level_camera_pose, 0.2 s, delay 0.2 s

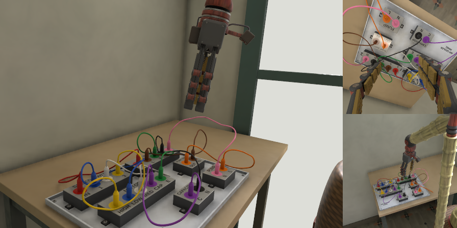R 63 95 590, -16 99 0, -9 -1 -100, 81. Camera 316, 1 22 98, 100 -6 0
R516524398484599500491499400081

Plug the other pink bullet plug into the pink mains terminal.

R522520374473595512458500409132
